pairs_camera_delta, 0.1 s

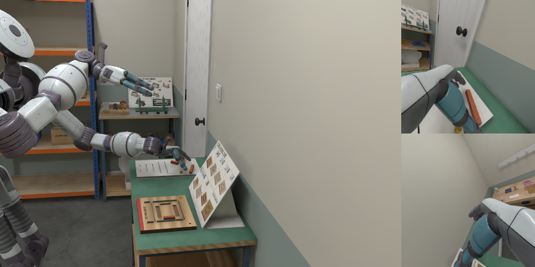R -219 -184 1546, 83 34 44, 37 27 -89, 119, tips 21 -14 152, 30 130 154, 6 130 155. L -79 173 2296, 72 69 12, -12 29 -95, 85, tips 21 14 152, 22 -129 153, 9 -54 93. Base. Camera 1729, 3 -95 -30

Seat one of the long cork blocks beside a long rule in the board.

R: position x=+0 y=+0 z=+0 thumb thumb_x=+0 thumb_y=+0 thumb_z=+0 | L: position x=+13 y=+5 z=+1 rotation rx=+0.4 ry=-0.1 rz=-0.4 grip=-1 thumb thumb_x=+0 thumb_y=+0 thumb_z=+0 index index_x=+0 index_y=+0 index_z=+0 middle middle_x=+0 middle_y=+0 middle_z=-1 | base forward=+0 left=+0 turn_left=+0.0
